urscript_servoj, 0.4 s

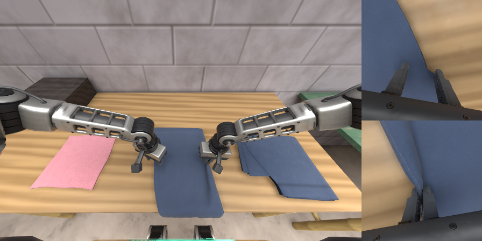R joints 84 36 -123 113 -109 50 82, 340 -113 818, -1 16 -99, 0 99 16, 7. L joints 79 35 -112 116 -112 69 61, 333 111 846, 1 0 -100, 44 90 0, 45. Torso joints 463. Base. Head 0 48. Camera 118 0 1335, 67 0 -74, 0 -100 0
servoj([1.4659, 0.6326, -2.1545, 1.9646, -1.9083, 0.8655, 1.4387]) # right
rq_move(239) # right
servoj([1.3871, 0.6042, -1.9558, 2.0241, -1.9470, 1.2125, 1.0588]) # left
rq_move(150) # left
set_torso([0.463])
set_base([0.000, 0.000, 0.0000])
set_head([0.0012, 0.8389])

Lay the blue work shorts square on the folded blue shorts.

servoj([1.4620, 0.6297, -2.1555, 1.9598, -1.9144, 0.8630, 1.4418]) # right
rq_move(244) # right
servoj([1.4088, 0.5861, -1.9798, 2.0183, -1.9361, 1.1935, 0.7885]) # left
rq_move(133) # left
